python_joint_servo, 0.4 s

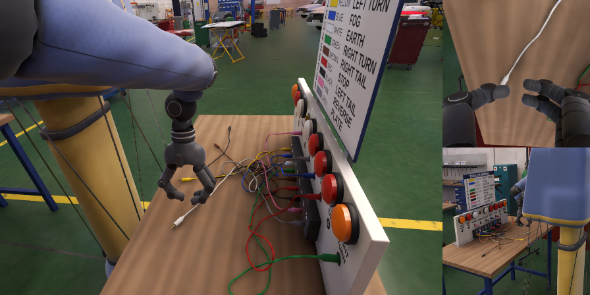R joints 78 54 -114 134 -84 -30 174, 430 -342 73, 0 -21 -98, 100 1 -1, 21, tips 0 -23 159, 15 21 160, -15 21 160. Torso joints 894. Base. Camera 624 -799 538, -16 83 -53, 99 16 -6
arm.servo_j([1.365, 0.936, -1.986, 2.347, -1.460, -0.522, 3.031])
arm.gripper.move(0.021)
arm.move_thumb(0.000, -0.023, 0.159)
arm.move_index(0.015, 0.021, 0.160)
arm.move_middle(-0.015, 0.021, 0.160)
torso.move(0.894)
base.move(0.000, 0.000, 0.000)

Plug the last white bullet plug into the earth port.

arm.servo_j([1.301, 0.992, -1.934, 2.347, -1.473, -0.547, 3.037])
arm.move_index(0.015, 0.022, 0.160)
arm.move_middle(-0.015, 0.022, 0.160)
